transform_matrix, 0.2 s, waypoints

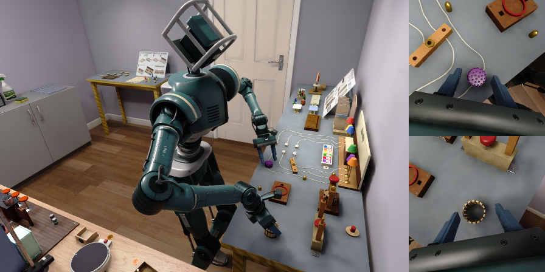R 414 -222 64, 39 36 -85, 67 -74 0, 72. L 307 210 39, 36 -38 -85, -73 -69 0, 61. Base. Camera 508 -875 777, -41 78 -48, 90 43 -6
right matrix: 0.629 0.675 0.386 0.414 0.572 -0.738 0.358 -0.222 0.526 -0.004 -0.850 0.064; gripper: 0.072
left matrix: 0.582 -0.728 0.363 0.307 -0.620 -0.686 -0.381 0.210 0.526 -0.004 -0.850 0.039; gripper: 0.061
base: 0.000 0.000 0.000

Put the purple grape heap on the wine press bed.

right matrix: 0.629 0.674 0.388 0.414 0.571 -0.739 0.357 -0.222 0.527 -0.003 -0.850 0.064
left matrix: 0.582 -0.728 0.363 0.308 -0.621 -0.686 -0.380 0.207 0.526 -0.004 -0.851 0.027
